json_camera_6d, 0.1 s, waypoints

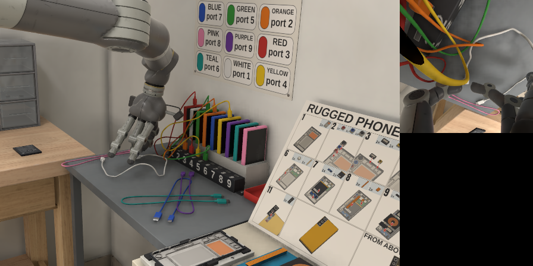R -176 52 1338, -24 93 27, -32 19 -93, 16, tips 0 -21 158, 30 124 157, 0 19 160, -30 124 158. Base. Camera 473, 4 -96 -29
{"arm": {"position": [-0.176, 0.052, 1.338], "rotation": [0.919, 0.305, -0.249, -0.315, 0.193, -0.929], "gripper": 0.016, "thumb": [0.000, -0.021, 0.158], "index": [0.030, 0.124, 0.157], "middle": [0.000, 0.019, 0.160], "ring": [-0.030, 0.124, 0.158]}, "base": [0.000, 0.000, 0.000]}

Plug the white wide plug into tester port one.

{"arm": {"position": [-0.178, 0.055, 1.339], "rotation": [0.954, 0.198, -0.224, -0.263, 0.198, -0.944], "gripper": 0.016, "thumb": [0.000, -0.021, 0.158], "index": [0.030, 0.124, 0.157], "middle": [0.000, 0.018, 0.160], "ring": [-0.030, 0.124, 0.157]}, "base": [0.000, 0.000, 0.001]}
